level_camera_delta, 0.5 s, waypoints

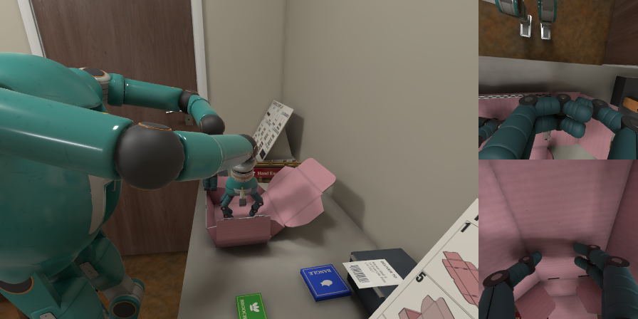R -3 402 655, -4 96 29, -100 -2 -7, 49, tips 0 -34 146, 12 31 147, -12 33 147. L -106 377 747, -10 98 16, -11 -17 98, 0, tips 0 31 129, 12 22 97, -12 21 100. Base. Camera 425, -1 33 94, 100 2 0

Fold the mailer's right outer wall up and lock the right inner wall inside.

R499518500500500497507t500500500i500515504m500500500 L522510506502500497500t500500500i500500500m500503495 B500500500
